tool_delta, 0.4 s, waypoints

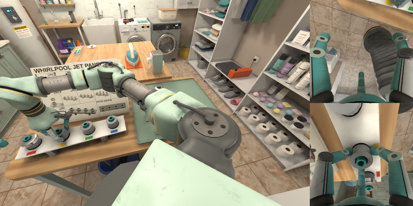R -411 469 277, 0 100 0, -41 0 -91, 44, tips 0 -30 146, 26 15 146, -25 15 146. L -437 296 76, 0 100 0, 51 0 86, 142, tips 0 82 147, 71 -41 147, -71 -41 147. Base. Head -59 45. Camera 558, 0 71 71, 100 0 0

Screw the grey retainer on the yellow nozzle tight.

R500500500500500604501t500498500i501501500m498501500 L500500500 B500500500
